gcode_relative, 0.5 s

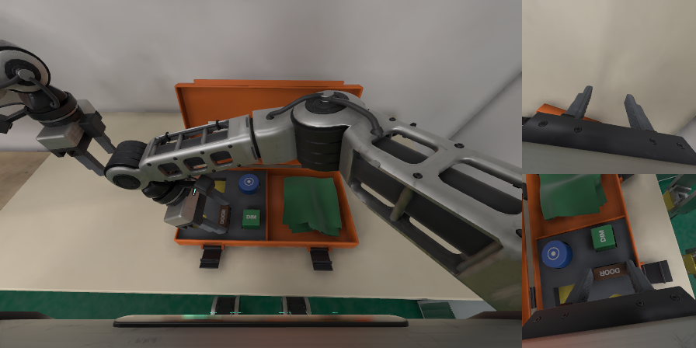R 298 90 54, -1 -51 -86, -100 2 0, 59. L 406 363 122, 0 0 -100, 98 17 0, 59. Base. Head 0 54. Camera 113 0 466, 59 0 -81, 0 -100 0

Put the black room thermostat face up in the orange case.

T1 G91 G1 X0.2 Y0.9 Z7.2 A0.5 B0.1 C-0.4 S47.9
